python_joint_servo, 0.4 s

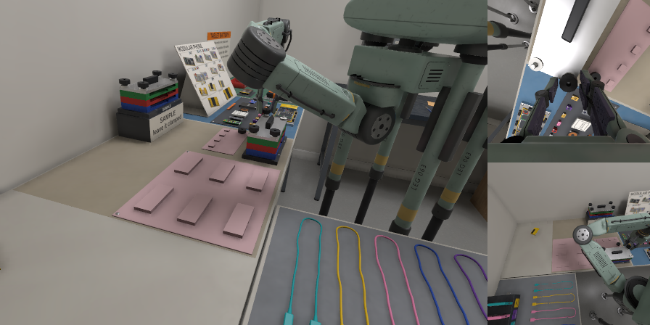R joints 3 111 67 127 -120 -95 -27, 326 -325 111, 0 0 -100, 95 -31 0, 38. Torso joints 606. Base. Camera 867 466 381, -45 -76 -46, -88 47 9
arm.servo_j([0.052, 1.929, 1.174, 2.209, -2.090, -1.653, -0.467])
arm.gripper.move(0.038)
torso.move(0.606)
base.move(0.000, 0.000, 0.000)

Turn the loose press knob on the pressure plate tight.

arm.servo_j([0.041, 1.946, 1.179, 2.209, -2.103, -1.634, -1.341])
